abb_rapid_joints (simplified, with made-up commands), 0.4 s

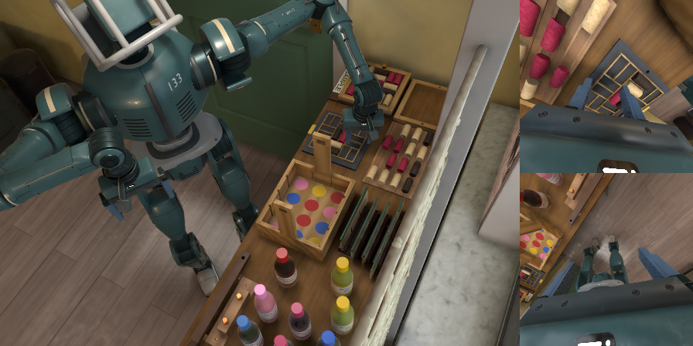R joints 115 39 -86 119 -63 97 -97, 333 -115 352, 0 0 -100, 0 -100 0, 110. L joints 95 108 -119 112 82 -72 -22, 234 506 64, -8 -5 -100, -47 -88 8, 51. Torso joints 490. Base. Camera 968 6 1221, -55 13 -82, 42 90 -13
T_ROB_R: MoveAbsJ [115.4,38.7,-86.4,119.4,-63.0,96.7,-97.0], v10, fine, tool0;
T_ROB_R: g_MoveTo 110.0;
T_ROB_L: MoveAbsJ [94.8,107.7,-119.5,111.9,82.2,-71.7,-22.4], v10, fine, tool0;
T_ROB_L: g_MoveTo 51.2;
Set_torso [490.0];
Set_base [0.0,0.0,0.0];

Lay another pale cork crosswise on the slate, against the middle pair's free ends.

T_ROB_L: MoveAbsJ [95.4,101.0,-119.1,99.0,87.3,-70.5,-11.5], v150, fine, tool0;
Set_base [-0.1,0.1,0.0];
